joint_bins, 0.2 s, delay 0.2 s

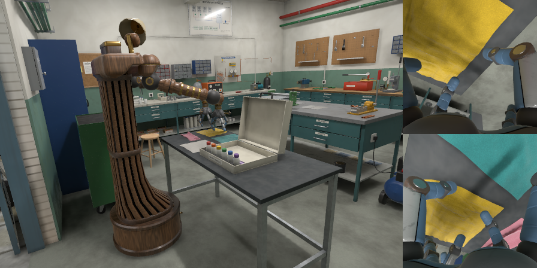R joints 27 72 -93 83 72 -85 -110, 739 -76 68, 0 0 -100, -98 22 0, 72, tips 0 -46 179, 143 0 160, 0 46 179, -144 0 160. L joints 35 79 -102 87 79 -77 42, 742 153 66, 2 -1 -100, -98 21 -2, 72, tips 0 46 179, 146 0 157, 0 -46 179, -146 0 158. Torso joints 363. Base. Camera -444 -1877 590, 47 85 -26, 87 -49 -5

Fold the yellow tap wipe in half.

125 127 128 123 127 130 122 94 128 128 128 128 128 128 128 128 128 128 128 128 127 126 127 125 128 128 130 94 128 128 128 128 128 128 128 128 128 128 128 128 128 128 128 128
